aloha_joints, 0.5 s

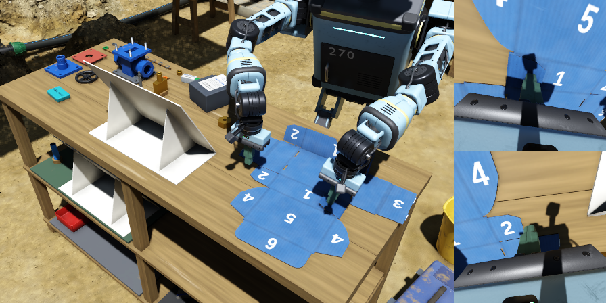R joints 116 18 -106 55 100 -79 42, 643 -173 41, -1 -1 -100, -10 -99 1, 0. L joints 113 1 -115 28 120 -75 15, 672 102 21, -2 -15 -99, -12 -98 15, 0. Torso joints 422. Base. Camera 1609 232 924, -69 -34 -63, -45 89 1
[1.980, 0.022, -2.006, 0.484, 2.099, -1.310, 0.270, 0.00, 2.032, 0.307, -1.843, 0.960, 1.742, -1.383, 0.734, 0.00, 0.422, 0.000, 0.000, 0.000]

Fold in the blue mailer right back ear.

[1.951, 0.002, -2.008, 0.434, 2.098, -1.308, 0.243, 0.00, 2.005, 0.292, -1.879, 0.943, 1.753, -1.337, 0.730, 0.00, 0.422, 0.000, 0.000, 0.000]
